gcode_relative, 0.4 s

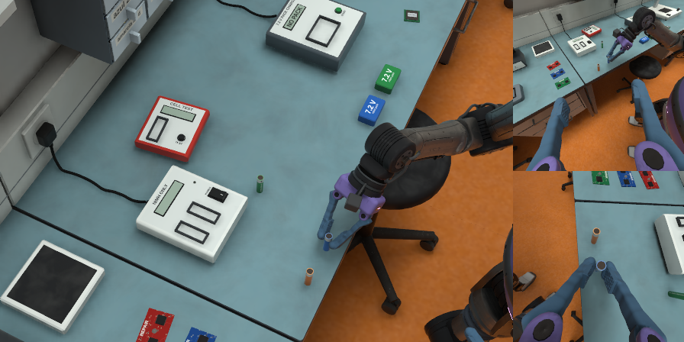R 431 -276 67, 57 28 -77, 45 -89 0, 12. L 416 66 276, 20 -81 -55, -93 -34 16, 100. Camera 833 337 1374, -20 -51 -84, -95 33 3

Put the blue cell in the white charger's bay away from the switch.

T1 G91 G1 X68.1 Y-34.7 Z33.2 A0.1 B0.1 C-7.9 S0.0
